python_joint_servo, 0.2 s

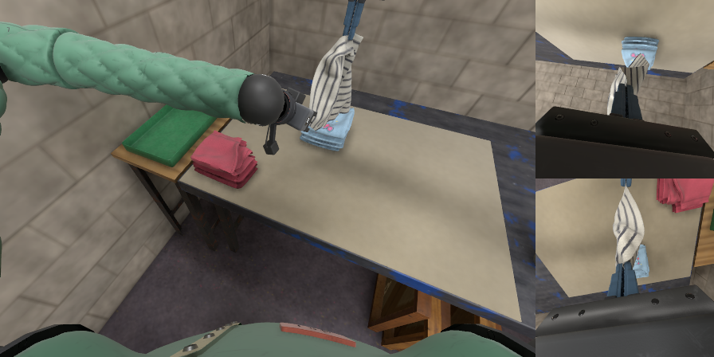R joints 104 46 -86 105 102 -100 86, 747 -192 1296, 0 0 -100, 42 91 0, 2. L joints 94 33 -99 133 37 -61 76, 629 -96 1146, 59 -52 -62, 66 75 -1, 2. Torso joints 768. Base. Head 0 52. Camera 141 -1 1519, 61 0 -79, 0 -100 0
right.servo_j([1.809, 0.795, -1.507, 1.838, 1.784, -1.744, 1.495])
right.gripper.move(0.002)
left.servo_j([1.646, 0.578, -1.734, 2.324, 0.648, -1.057, 1.324])
left.gripper.move(0.002)
torso.move(0.768)
base.move(0.000, 0.000, 0.000)
head.move(-0.001, 0.899)

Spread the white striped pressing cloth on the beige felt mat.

right.servo_j([1.787, 0.799, -1.513, 1.851, 1.764, -1.725, 1.500])
right.gripper.move(0.005)
left.servo_j([1.695, 0.524, -1.725, 2.331, 0.813, -1.188, 1.385])
left.gripper.move(0.000)
torso.move(0.767)
